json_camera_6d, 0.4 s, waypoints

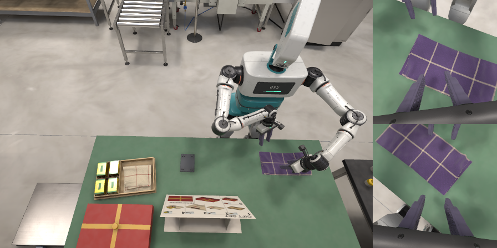R 504 114 1276, 16 72 68, -87 43 -25, 48. L 599 245 1193, -14 23 96, 87 -43 23, 48. Base. Camera 2017, 2 -53 -84
{"right": {"position": [0.504, 0.114, 1.276], "rotation": [0.471, 0.550, -0.689, -0.868, 0.429, -0.251], "gripper": 0.048}, "left": {"position": [0.599, 0.245, 1.193], "rotation": [-0.469, -0.872, 0.141, 0.873, -0.432, 0.228], "gripper": 0.048}, "base": [0.000, 0.000, 0.000]}

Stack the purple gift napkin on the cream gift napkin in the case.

{"right": {"position": [0.505, 0.162, 1.276], "rotation": [0.025, 0.616, -0.787, -1.000, 0.004, -0.028], "gripper": 0.048}, "left": {"position": [0.510, 0.273, 1.204], "rotation": [-0.008, -0.978, 0.208, 1.000, -0.003, 0.027], "gripper": 0.048}, "base": [0.000, 0.000, 0.000]}
